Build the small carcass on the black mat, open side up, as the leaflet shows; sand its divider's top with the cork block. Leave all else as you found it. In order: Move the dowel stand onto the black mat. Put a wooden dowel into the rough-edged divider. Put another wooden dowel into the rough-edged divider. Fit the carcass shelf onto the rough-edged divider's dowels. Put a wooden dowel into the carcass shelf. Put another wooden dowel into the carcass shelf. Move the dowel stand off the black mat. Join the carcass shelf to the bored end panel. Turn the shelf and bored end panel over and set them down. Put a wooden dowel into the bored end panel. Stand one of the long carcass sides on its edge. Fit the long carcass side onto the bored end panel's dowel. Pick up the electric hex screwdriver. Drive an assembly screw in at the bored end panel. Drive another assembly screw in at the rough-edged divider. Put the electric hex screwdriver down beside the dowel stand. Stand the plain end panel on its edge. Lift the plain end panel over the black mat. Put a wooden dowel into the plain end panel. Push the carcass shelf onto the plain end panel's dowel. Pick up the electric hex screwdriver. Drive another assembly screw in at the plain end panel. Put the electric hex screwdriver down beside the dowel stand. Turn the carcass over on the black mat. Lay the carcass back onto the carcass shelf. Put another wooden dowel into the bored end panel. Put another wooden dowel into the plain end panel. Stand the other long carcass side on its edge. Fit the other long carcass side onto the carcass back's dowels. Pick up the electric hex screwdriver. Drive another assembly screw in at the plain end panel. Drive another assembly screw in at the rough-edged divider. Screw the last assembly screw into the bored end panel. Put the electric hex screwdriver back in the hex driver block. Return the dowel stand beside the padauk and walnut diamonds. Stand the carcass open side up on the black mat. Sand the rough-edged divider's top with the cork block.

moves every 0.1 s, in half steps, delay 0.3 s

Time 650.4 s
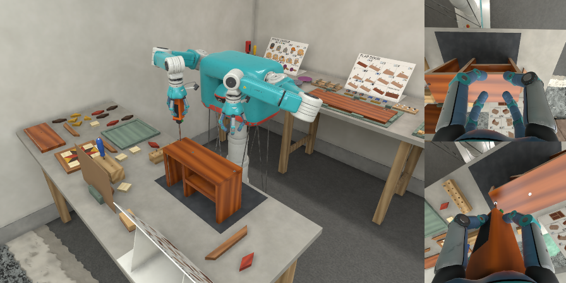C531 R458645558499600500456499410035t500476622i525500622m500524622r477500622e433603625 L517652529500600500600500499041t500527623i527500623m500472623r472500623e584618511

R502512501t499533478i456501464m497454458r544501465
R502514501t499533478i456501464m497454458r544501464
R501516502t499533478i456501464m497454458r544501464
R502516501t499533478i456501464m497454458r544501464
R500518500t499533478i456501464m497454457r544501464
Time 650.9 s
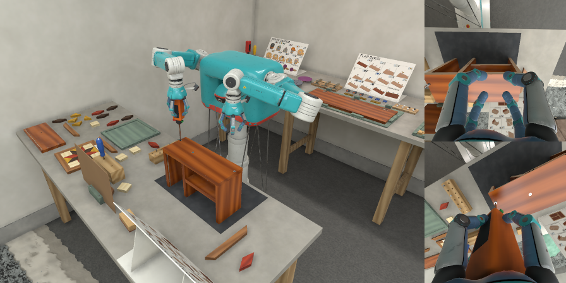C531 R458646558499600500456499410035t500476622i525500622m500524622r477500622e433604625 L517652529500600500600500499041t500527623i527500623m500472623r472500623e584618511

Rt499533478i456501464m497454457r544501464
R500518500i456501464m497454457r544501464
Rt499533478i456502464m497454457r544501464
R502518501i456502464m497454457r544502464
Ri456502464m497454457r544502464
